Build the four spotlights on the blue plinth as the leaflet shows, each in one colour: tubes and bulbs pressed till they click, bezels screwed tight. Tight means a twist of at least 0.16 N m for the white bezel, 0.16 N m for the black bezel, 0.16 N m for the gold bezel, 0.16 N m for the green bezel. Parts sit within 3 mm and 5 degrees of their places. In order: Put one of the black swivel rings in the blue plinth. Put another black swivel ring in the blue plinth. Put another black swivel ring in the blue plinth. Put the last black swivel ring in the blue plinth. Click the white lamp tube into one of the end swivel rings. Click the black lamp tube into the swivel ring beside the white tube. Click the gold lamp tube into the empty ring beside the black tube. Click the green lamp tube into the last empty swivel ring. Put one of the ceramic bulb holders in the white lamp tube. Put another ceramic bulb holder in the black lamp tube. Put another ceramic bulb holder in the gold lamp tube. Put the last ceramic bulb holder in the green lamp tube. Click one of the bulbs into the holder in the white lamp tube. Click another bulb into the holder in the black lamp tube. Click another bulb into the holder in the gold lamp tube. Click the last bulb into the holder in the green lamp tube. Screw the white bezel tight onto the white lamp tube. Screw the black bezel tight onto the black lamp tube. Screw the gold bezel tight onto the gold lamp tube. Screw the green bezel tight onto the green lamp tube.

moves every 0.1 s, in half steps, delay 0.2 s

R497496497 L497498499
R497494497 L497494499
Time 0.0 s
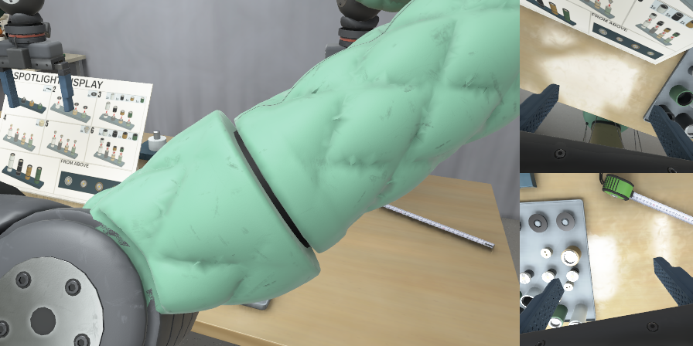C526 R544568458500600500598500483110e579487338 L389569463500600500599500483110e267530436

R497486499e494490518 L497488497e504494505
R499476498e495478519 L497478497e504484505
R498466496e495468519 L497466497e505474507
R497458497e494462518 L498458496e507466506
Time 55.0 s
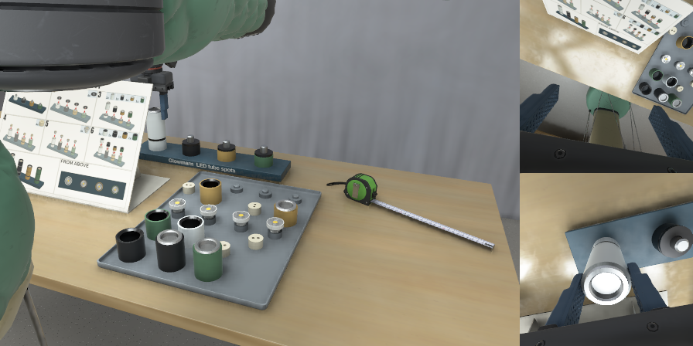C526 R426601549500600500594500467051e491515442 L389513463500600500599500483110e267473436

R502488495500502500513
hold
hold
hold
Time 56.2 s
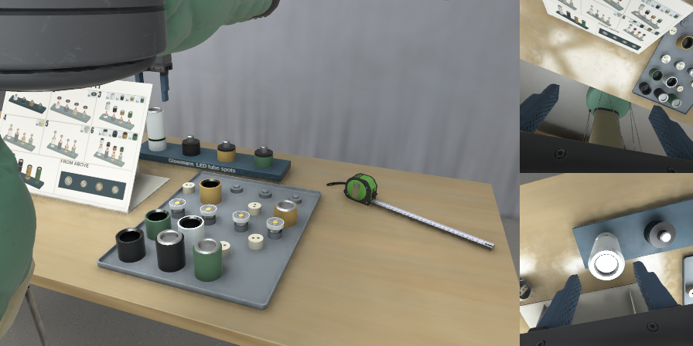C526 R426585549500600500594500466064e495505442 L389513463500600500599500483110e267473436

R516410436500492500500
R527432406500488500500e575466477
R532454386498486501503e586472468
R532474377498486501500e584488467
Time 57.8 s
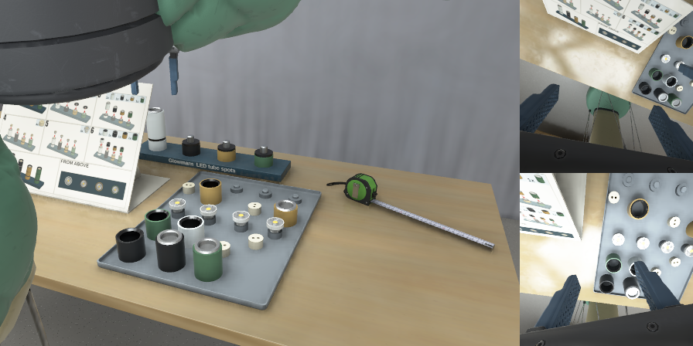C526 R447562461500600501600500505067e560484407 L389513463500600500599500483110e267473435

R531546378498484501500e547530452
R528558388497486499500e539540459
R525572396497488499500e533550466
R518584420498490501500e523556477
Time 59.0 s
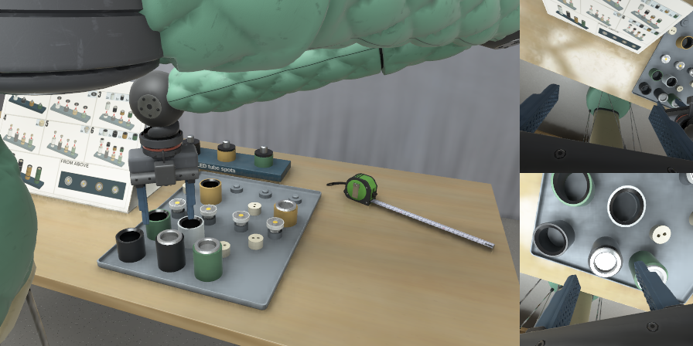C526 R459606416500600500597500524067e575510391 L389513463500600500598500483110e267473435

hold
hold
hold
R500500500
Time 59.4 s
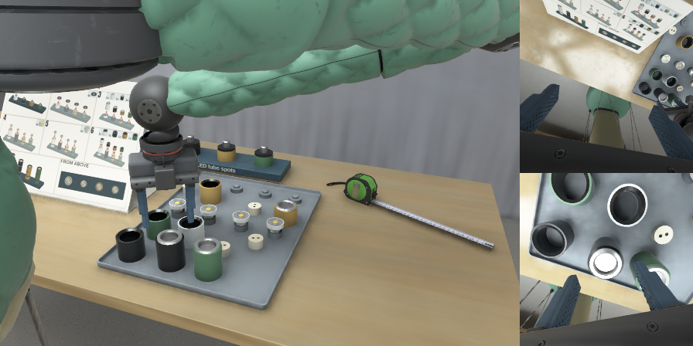C526 R459607416500600500597500524067e575511391 L389513463500600500599500483110e267473435

hold
R499498498
hold
hold
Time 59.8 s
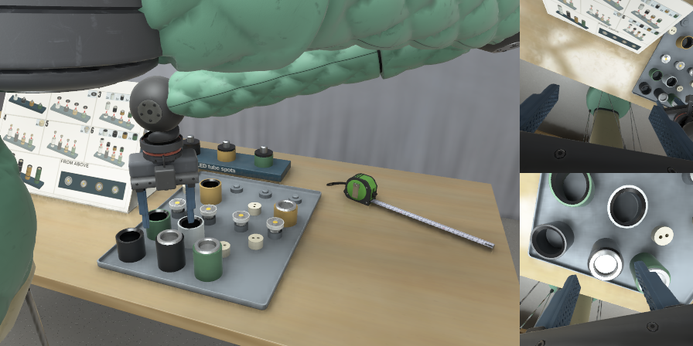C526 R459607416500600500597500524067e575511392 L389513463500600500599500483110e267473435

R499514498
R499532498
R500546496
R501548497
R501540497e491520508
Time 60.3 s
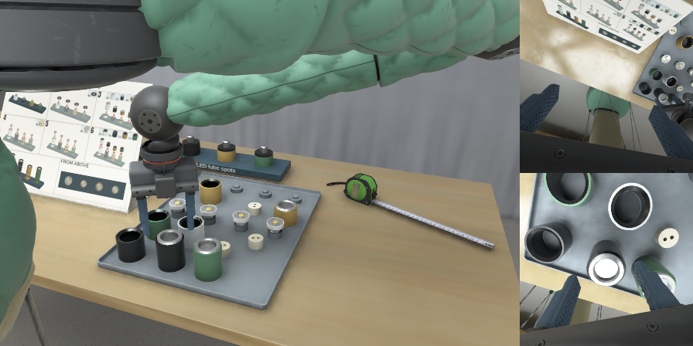C526 R459612416500600500597500524067e574513392 L389513463500600500599500483110e267473435

R499524498500498500473
R498510496
hold
hold
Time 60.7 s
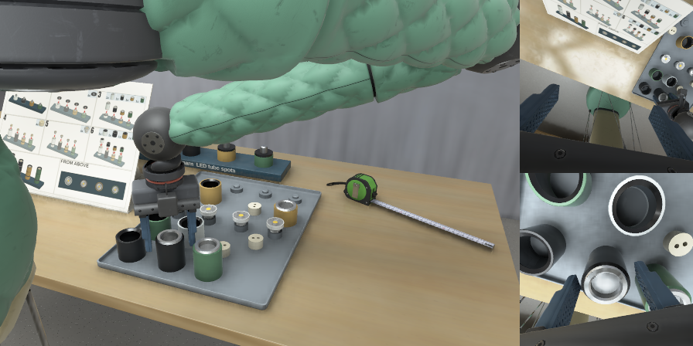C526 R459620416500600500597500525067e573518393 L389513463500600500599500483110e267473435

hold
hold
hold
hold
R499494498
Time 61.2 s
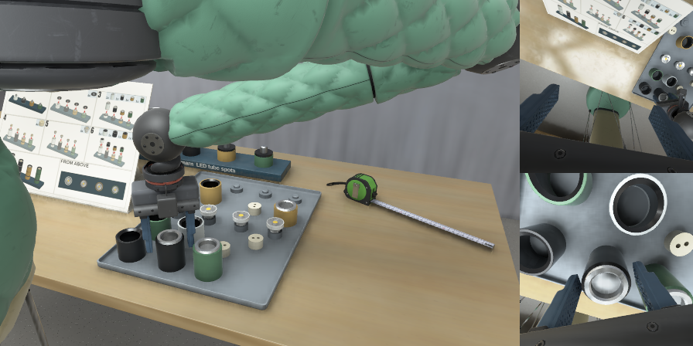C526 R459620416500600500597500525052e573518393 L389513463500600500599500483110e267473435

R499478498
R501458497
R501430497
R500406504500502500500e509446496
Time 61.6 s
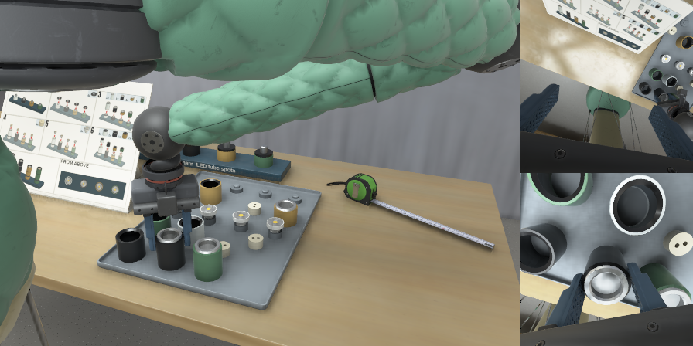C526 R459618416500600500597500525051e573517393 L389513463500600500599500483110e267473435

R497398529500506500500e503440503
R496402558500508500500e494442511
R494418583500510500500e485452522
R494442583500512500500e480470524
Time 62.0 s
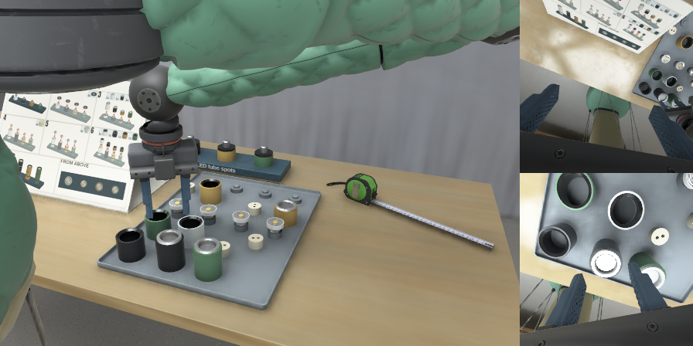C526 R459600419500600500597500523046e575507392 L389513462500600500599500483110e267473435

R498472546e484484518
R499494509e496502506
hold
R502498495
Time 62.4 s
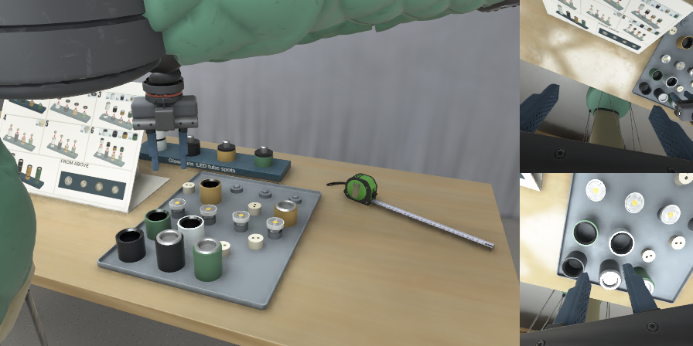C526 R458588434500600500599500516040e573499395 L389513463500600500598500483110e267473435

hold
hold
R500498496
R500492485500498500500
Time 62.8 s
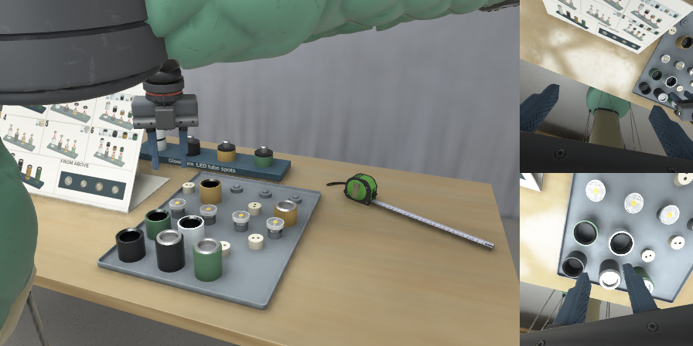C526 R458588434500600500599500516040e573499395 L389513462500600500599500483110e267473435

R502492469500494500526
R502516445500488500500
R504544427500486500500
R505568430500488500500e506542493 Le508506508
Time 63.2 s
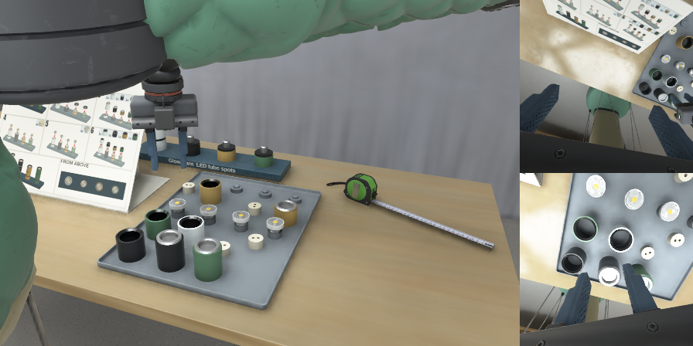C526 R458587431500600500598500518040e574499394 L389513463500600500599500483110e267473435

R502580445500490500500e500544500
R502568469500494500500
R500546485500496500500
R499520494
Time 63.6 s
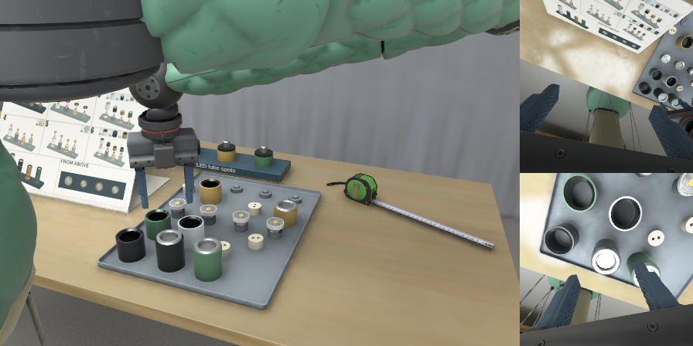C526 R458601417500600500596500527066e575507392 L389513462500600500599500483110e267473435

hold
R501498497
hold
hold
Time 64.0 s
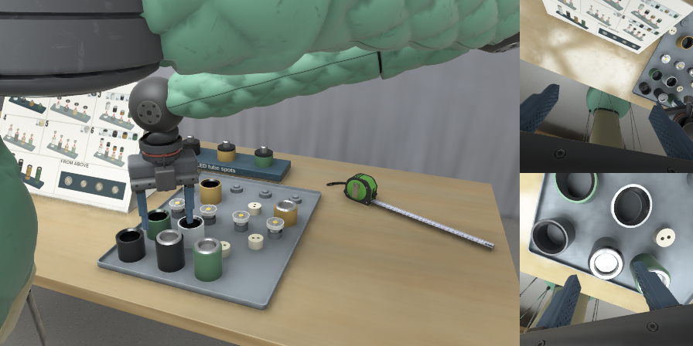C526 R458607415500600500596500529066e575511392 L389513463500600500599500483110e267473435

hold
R500514500
R500532500
R499544498
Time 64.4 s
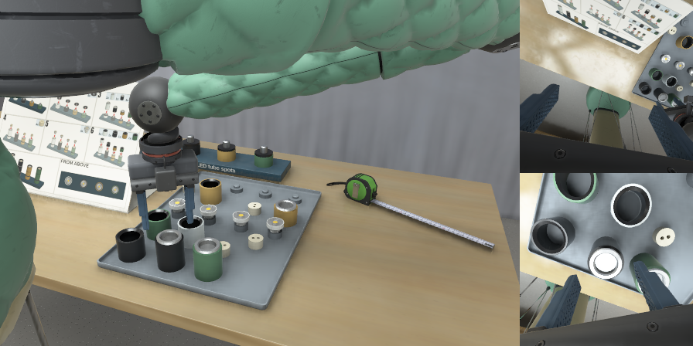C526 R459607415500600500596500529066e575511392 L389513463500600500599500483110e267473435

R499548498e489524511
R499540498e491518510
R500522500500500500474e493516505
R499508498
